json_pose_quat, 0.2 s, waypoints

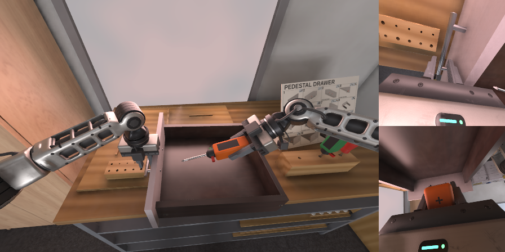R 409 -171 173, 2 74 -67, -100 -1 -3, 42. L 431 111 106, 0 -1 -100, -4 -100 1, 27. Base. Camera 124 -8 539, 75 -8 -66, -10 -99 0
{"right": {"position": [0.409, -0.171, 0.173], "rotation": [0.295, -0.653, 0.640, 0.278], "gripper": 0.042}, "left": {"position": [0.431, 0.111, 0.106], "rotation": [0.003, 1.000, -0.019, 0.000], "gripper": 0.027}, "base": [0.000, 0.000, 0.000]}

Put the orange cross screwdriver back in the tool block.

{"right": {"position": [0.415, -0.212, 0.250], "rotation": [0.197, -0.698, 0.664, 0.181], "gripper": 0.032}, "left": {"position": [0.428, 0.128, 0.169], "rotation": [0.007, 1.000, -0.021, -0.002], "gripper": 0.066}, "base": [0.000, 0.000, 0.001]}
